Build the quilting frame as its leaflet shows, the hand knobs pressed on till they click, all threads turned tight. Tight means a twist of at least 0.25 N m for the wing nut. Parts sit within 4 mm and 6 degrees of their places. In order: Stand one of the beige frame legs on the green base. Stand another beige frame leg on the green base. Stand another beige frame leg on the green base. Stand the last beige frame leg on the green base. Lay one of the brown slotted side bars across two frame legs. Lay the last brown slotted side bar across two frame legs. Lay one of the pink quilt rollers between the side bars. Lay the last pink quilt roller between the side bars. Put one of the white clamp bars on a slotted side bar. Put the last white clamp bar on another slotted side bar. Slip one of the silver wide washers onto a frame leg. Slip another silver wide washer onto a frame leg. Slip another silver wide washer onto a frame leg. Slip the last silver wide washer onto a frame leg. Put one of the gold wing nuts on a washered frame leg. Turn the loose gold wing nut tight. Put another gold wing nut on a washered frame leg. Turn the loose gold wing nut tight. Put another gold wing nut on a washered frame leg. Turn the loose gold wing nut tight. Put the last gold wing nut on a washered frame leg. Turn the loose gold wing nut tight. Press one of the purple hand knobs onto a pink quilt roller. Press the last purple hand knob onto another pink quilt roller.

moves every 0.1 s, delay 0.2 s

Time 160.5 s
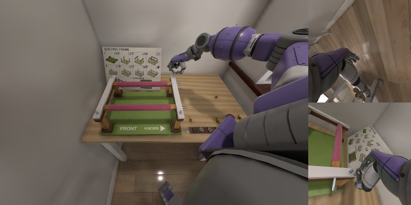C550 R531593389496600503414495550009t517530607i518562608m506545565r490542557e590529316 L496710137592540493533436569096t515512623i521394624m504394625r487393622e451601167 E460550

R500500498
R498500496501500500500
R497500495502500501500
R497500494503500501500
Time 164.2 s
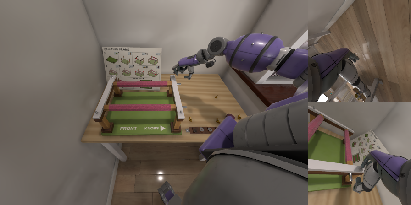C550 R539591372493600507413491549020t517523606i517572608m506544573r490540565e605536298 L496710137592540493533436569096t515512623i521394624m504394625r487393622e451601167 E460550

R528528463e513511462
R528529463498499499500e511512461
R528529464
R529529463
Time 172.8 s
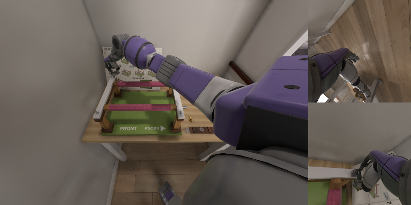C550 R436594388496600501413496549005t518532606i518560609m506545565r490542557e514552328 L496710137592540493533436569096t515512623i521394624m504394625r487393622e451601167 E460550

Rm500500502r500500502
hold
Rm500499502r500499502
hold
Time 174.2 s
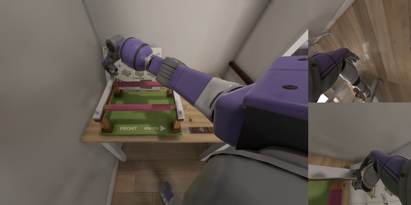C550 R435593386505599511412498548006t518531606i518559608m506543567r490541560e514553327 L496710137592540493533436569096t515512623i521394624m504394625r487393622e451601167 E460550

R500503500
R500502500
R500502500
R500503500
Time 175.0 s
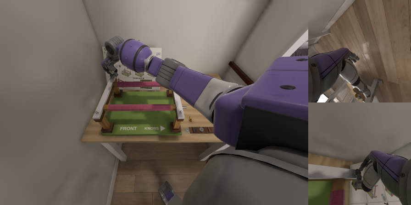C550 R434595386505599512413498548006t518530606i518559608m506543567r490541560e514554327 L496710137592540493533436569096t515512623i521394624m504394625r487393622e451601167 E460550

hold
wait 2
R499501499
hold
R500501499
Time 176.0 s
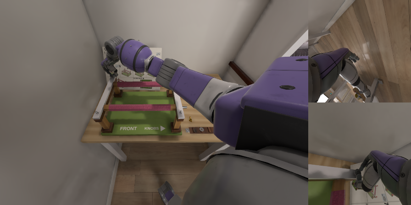C550 R434595385505599512413498548006t518531606i518559608m506543567r490541560e515554327 L496710137592540493533436569096t515512623i521394624m504394625r487393622e451601167 E460550

R500501503
R499501502
R498499501
R498499499
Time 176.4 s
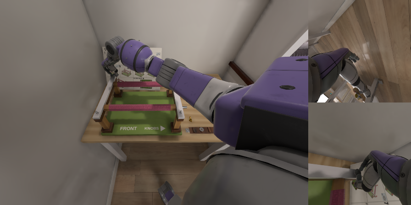C550 R435595386505599512413499549006t518530606i518559608m506543567r490541560e514554327 L496710137592540493533436569096t515512623i521394624m504394625r487393622e451601167 E460550

R498500498
R499500498
R500500498
R501501499
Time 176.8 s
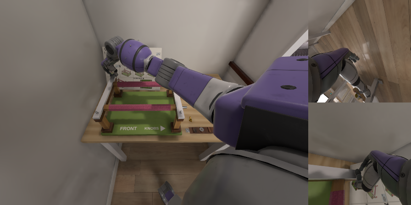C550 R434595386505599512413499549006t518530606i518559608m506543567r490541560e514554327 L496710137592540493533436569096t515512623i521394624m504394625r487393622e451601167 E460550

R501502501
hold
hold
hold
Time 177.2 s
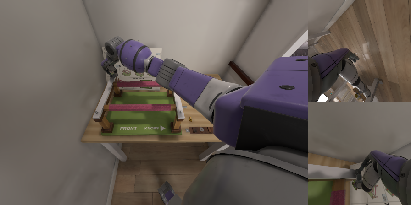C550 R434595385505599512413499549006t518531606i518559608m506543567r490541560e514554327 L496710137592540493533436569096t515512623i521394624m504394625r487393622e451601167 E460550

hold
R501501500501500500500
R501502500
R500504500
R500505500
R500505500
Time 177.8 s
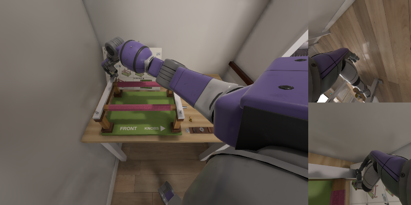C550 R434596385505599513413498548006t518531606i518559608m506543567r490541560e515555327 L496710137592540493533436569096t515512623i521394624m504394625r487393622e451601167 E460550

R500504500
hold
hold
hold
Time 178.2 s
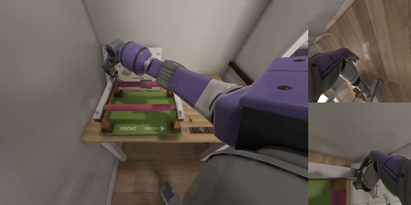C550 R434598385505599513413498549006t518531606i518559608m506543567r490541560e514555327 L496710137592540493533436569096t515512623i521394624m504394625r487393622e451601167 E460550

R500499500t500500499i500499499m500500501r500500501
R500498500t500496502i500504500m500500502r500500503
Rt500493502i499510500m500501504r500499505
R501496500t499493500i498512500m500501504r500499505
R502487500i499508500m500500505
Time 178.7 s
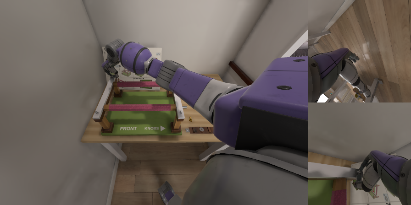C550 R434597385505599513413498548009t518528607i518561608m506543569r490541562e514555327 L496710137592540493533436569096t515512623i521394624m504394625r487393622e451601167 E460550

R507478499r500500501
R524483495499500501500
R542494492
R553502490498500501500
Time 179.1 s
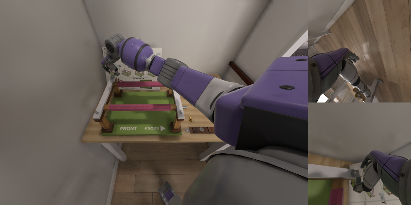C550 R438591385505599513413498548020t517523606i517571608m506544574r490540566e520555329 L496710137592539493533436569096t515512623i521394624m504394625r487393622e451601167 E460550

R553501490
R554502489
R552502489498499501500e557499496
R554503489
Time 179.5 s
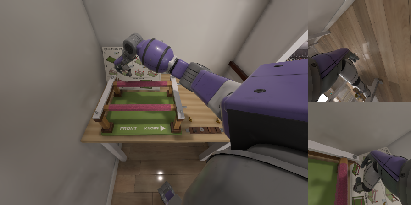C550 R457591381503599512413497549020t517523606i517571608m506544575r490540566e538559329 L496710137592540493533436569096t515512623i521394624m504394625r487393622e451601167 E460550

R555502489498500501500
R553502489498500501500
R552502490
R553502490498499501500
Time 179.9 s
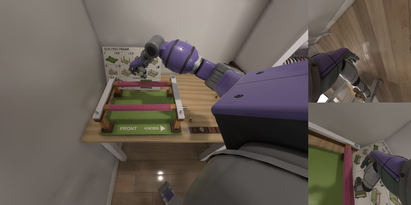C550 R481592376502599511412496548020t517523606i517571608m506544575r490540566e567556325 L496710137592540493533436569096t515512623i521394624m504394625r487393622e450600167 E460550

R553502490497499501500
R554502489
R552502489498500501500
R551502489498500501500
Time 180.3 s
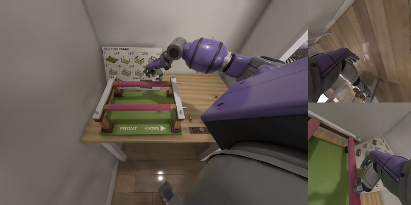C550 R503592371500600508412496547020t517523606i517571608m506544575r490540566e587542317 L496710137592540493533436569096t515512623i521394624m504394625r487393622e450600167 E460550

R553501490498500501500
R552501490498500501500e514445478
R553501491
R552502490499500501500
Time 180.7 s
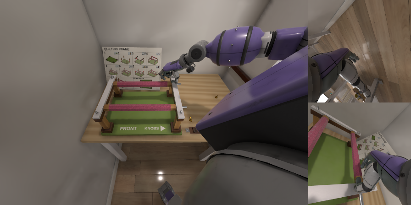C550 R522593367499600507412496547020t517523606i517571608m506544575r490540566e596522310 L496710137592540493533436569096t515512623i521394624m504394625r487393622e451600167 E460550

R552502490498500501500
R552502490
R552504489498499501500
R550511489
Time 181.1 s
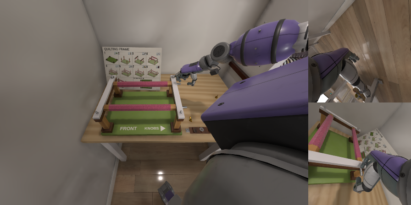C550 R546594362497600505412495548020t517523606i517571608m506544575r490540566e604510297 L496710137592540493533436569096t515512623i521394624m504394625r487393622e451601167 E460550

R547520491499499501500
R538532493e509524492
R528541495499500500500e507530496
R515544496e503531503
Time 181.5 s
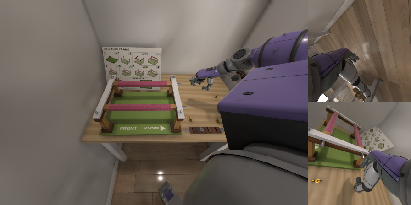C550 R564599359495600504412494547020t517523606i517571608m506544575r490540566e608513290 L496710137592540493533436569096t515512623i521394624m504394625r487393622e451601167 E460550

R508541498e500528506
R502525500
R501510500
hold
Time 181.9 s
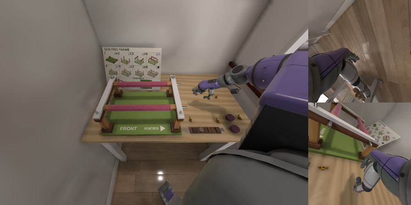C550 R569617358495600503412494547020t517523606i517571608m506544575r490540566e609527290 L496710137592540493533436569096t515512623i521394624m504394625r487393622e451601167 E460550

hold
hold
hold
B498502500
B491507500
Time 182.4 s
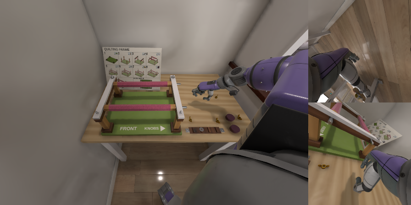C550 R569617358496600503412495547020t517523606i517571608m506544575r490540566e609527291 L496710137592540493533436569096t515512623i521394624m504394625r487393622e451601168 E460550

B482515500
B473523501
B466529501
B463532501
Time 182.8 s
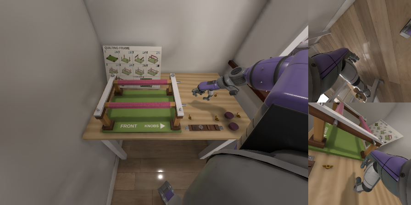C550 R569618357496600503412495547020t517523606i517571608m506544575r490540566e609527292 L496710137592540492533436569096t515512623i521394624m504394625r487393622e451601169 E460550

B461533501
B463532501
B467528501
B474522501
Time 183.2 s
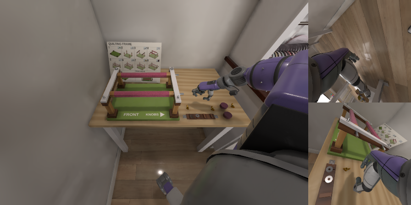C550 R569617358496600503412495547020t517523606i517571608m506544575r490540566e609527293 L496710137592540493533436569096t515512623i521394624m504394625r487393622e451601170 E460550

B482515501
B493507500
hold
hold
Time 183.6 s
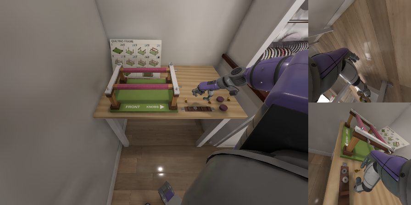C549 R569617358496600504412495547020t517523606i517571608m506544575r490540566e609527292 L496710138592540493533436569096t515512623i521394624m504394625r487393622e451601168 E460550

hold
hold
hold
hold
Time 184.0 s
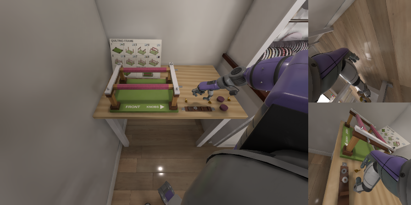C550 R569617358496600503412495547020t517523606i517571608m506544575r490540566e609527291 L496710137592540493533436569096t515512623i521394624m504394625r487393622e451601168 E460550

hold
R500510500
R501521499
R501529499
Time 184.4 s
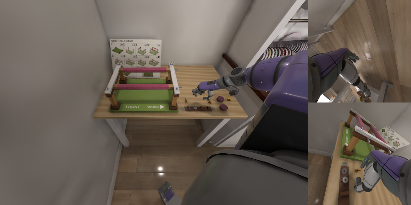C550 R569617358496600503412495547020t517523606i517571608m506544575r490540566e609527291 L496710137592540493533436569096t515512623i521394624m504394625r487393622e451601168 E460550

R501530499500500500500
R500525499
R500519499
R501510500500500500500
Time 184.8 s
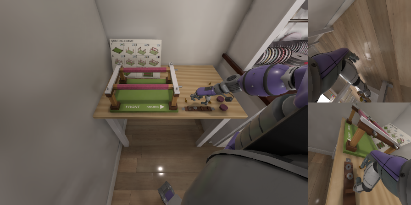C550 R570629357495600503412495547020t517523606i517571608m506544575r490540566e607531294 L496710137592540493533436569096t515512623i521394624m504394625r487393622e451601168 E460550

R501503500
hold
hold
Re501504497
Re503510493
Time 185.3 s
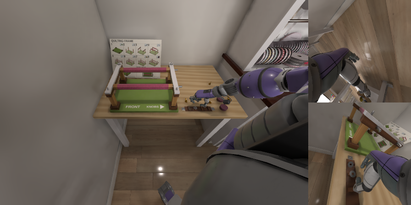C550 R570632357495600503412495547020t517523606i517571608m506544575r490540566e606534297 L496710137592540493533436569096t515512623i521394624m504394625r487393622e451601168 E460550

Re505515488
Re505518486
Re505520484
Re504522483
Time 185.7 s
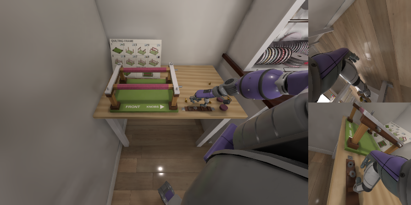C550 R570632357495600503412495547020t517523606i517571608m506544575r490540566e607537294 L496710137592540493533436569096t515512623i521394624m504394625r487393622e451601168 E460550

Re502526484
Re500528484
Re498529483
Re495533483
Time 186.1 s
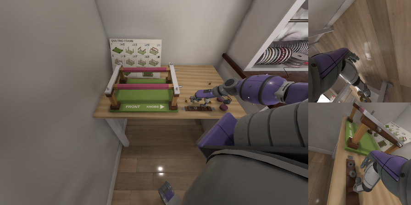C550 R570632357495600503412495547020t517523606i517571608m506544575r490540566e609546287 L496710137592540492533436569096t515512623i521394624m504394625r487393622e451601167 E460550

Re492535484
R500500500e488537485
Re485538487
Re486529491
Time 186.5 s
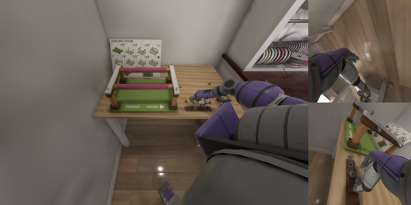C550 R570633357495600503412495547020t517523606i517571608m506544575r490540566e607559280 L496710137592540493533436569096t515512623i521394624m504394625r487393622e452601168 E460550

hold
hold
hold
hold
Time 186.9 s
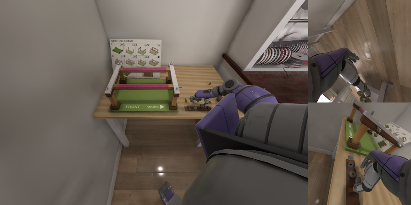C550 R570633357495600503412495547020t517523606i517571608m506544575r490540566e602571276 L496710137592540493533436569096t515512623i521394624m504394625r487393622e452601168 E460550

R497505497e502498500
R496511494e504495499
R496514493e503496500
R497513495e501498501
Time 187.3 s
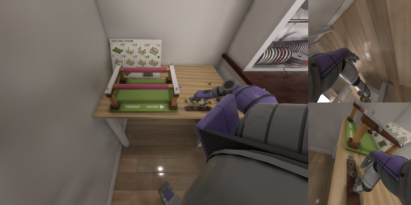C550 R569634356496600503412495547020t517523606i517571608m506544575r490540566e602570276 L496710137592539493533436569096t515512623i521394624m504394625r487393622e451601168 E460550

R498511498e500499503
R500508500e501497504
hold
R500501499
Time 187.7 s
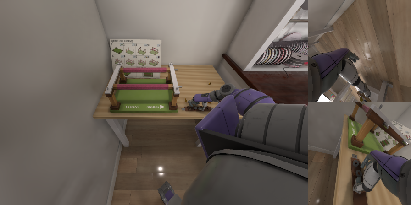C550 R568639355496600503412495547020t517523606i517571608m506544575r490540566e603569276 L496710137592539493533436569096t515512623i521394624m504394625r487393622e452601168 E460550

hold
R500500500499500500500
hold
hold
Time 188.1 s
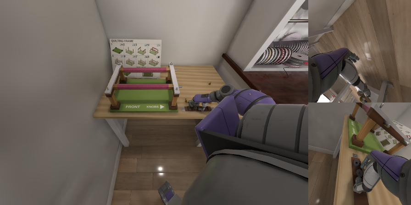C550 R568639355496600502412495547020t517523606i517571608m506544575r490540566e603568277 L496710137592540493533436569096t515512623i521394624m504394625r487393622e451601168 E460550

Rt500503500i500497500
Rt501505500i501495500
Ri501495500
Ri500495500
Rt500502500i500495500
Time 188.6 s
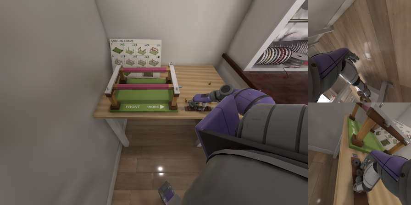C550 R568639355496600502412495547015t517526607i517568608m506544575r490540566e603568277 L496710137592540493533436569096t515512623i521394624m504394625r487393622e451601168 E460550

Ri500495500
Rt500503500i501495500
Rt500499499i500499499
Rt500502499i500497498m500500498r500500498
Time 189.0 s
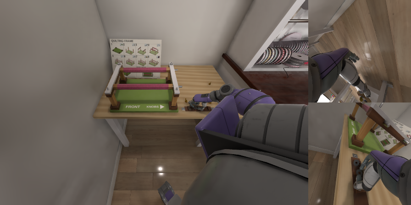C550 R568639355495600502412495547010t517528607i518562609m506543574r490540566e603568277 L496710137592540493533436569096t515512623i521394624m504394625r487393622e451601168 E460550

Rm500500497r500500497
Rt501504499i501496499m500500497r500500497
Rm500500497r500500497
Ri501495498m500500497r500500497
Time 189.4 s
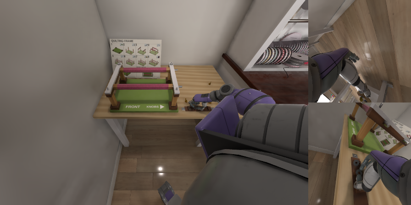C550 R568639355496600502412495547009t518529606i518562608m506544572r490540563e603568277 L496710137592540493533436569096t515512623i521394624m504394625r487393622e451601168 E460550

Rm500500497r500500497
Rm500500497r500500497
R500499500
R500486500m500500497r500501498
